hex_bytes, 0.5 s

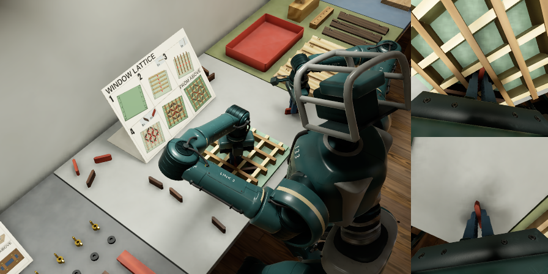R 316 1137 1178, 0 100 0, -17 0 99, 9. L 84 1126 917, 0 100 0, 99 0 13, 9. Base. Camera 1161, -1 74 67, 100 1 0

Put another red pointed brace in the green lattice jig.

8AD77D5E27FF80280EFFE7FC7FE7CB800800800C7A800800800
